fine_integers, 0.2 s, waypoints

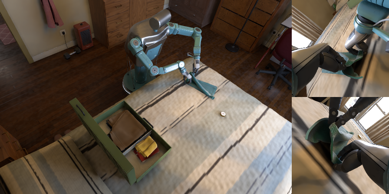R 598 106 17, 5 2 -100, 97 22 6, 21, tips 15 29 125, 22 65 126, 4 65 126. L 595 195 104, 4 -3 -100, -84 53 -5, 0, tips 15 -38 125, 24 -50 126, 5 -51 124. Base. Camera 1229 -1156 1409, -42 45 -79, 66 75 7
59803,10587,1655,19427,24321,782,2141,1534,2861,12454,2157,6528,12633,434,6477,12567,59474,19473,10361,-15028,27279,-674,0,1546,-3803,12494,2404,-5006,12568,473,-5134,12431,0,0,0

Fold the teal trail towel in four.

59676,10551,1365,19450,24350,696,1105,1532,3312,12454,2157,5680,12532,434,5870,12568,59484,19475,10374,-15022,27285,-674,0,1754,-5959,11651,1905,-3543,11932,488,-4760,12240,-3,-6,3
